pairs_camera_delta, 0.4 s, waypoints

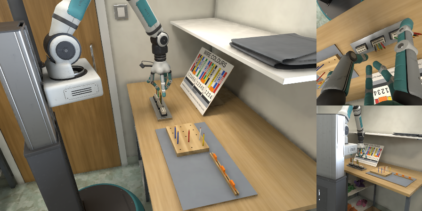R 17 -96 1165, 4 88 48, 91 -23 34, 20, tips 0 -18 146, 102 -33 138, 10 15 147, -11 14 147, -102 -33 138. Base. Camera 630, -4 -88 -48

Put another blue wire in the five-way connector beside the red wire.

position x=+31 y=+80 z=-139 rotation rx=+0.1 ry=+8.0 rz=+4.7 grip=+2 thumb thumb_x=+0 thumb_y=-1 thumb_z=+0 index index_x=+11 index_y=-3 index_z=-9 middle middle_x=+1 middle_y=+1 middle_z=+0 ring ring_x=+0 ring_y=+0 ring_z=+0 little little_x=-11 little_y=-4 little_z=-8 | base forward=+0 left=+0 turn_left=+0.0
